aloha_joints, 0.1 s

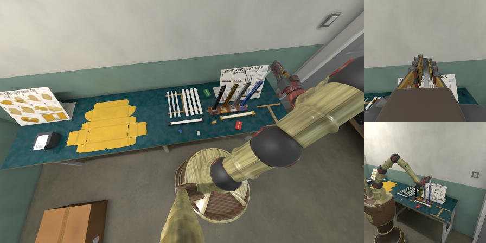R joints 61 27 15 104 -65 -75 32, 572 -484 1206, 100 0 1, 0 -100 -4, 14. Torso joints 256. Base. Head -9 64. Camera 36 176 1727, 43 -6 -90, -15 -99 0
[1.073, 0.477, 0.255, 1.820, -1.137, -1.317, 0.563, 0.11, 0.256, 0.000, 0.000, 0.000, -0.151, 1.121]

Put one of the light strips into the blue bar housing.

[1.073, 0.517, 0.290, 1.814, -1.108, -1.354, 0.488, 0.06, 0.256, 0.000, 0.000, 0.000, -0.150, 1.121]
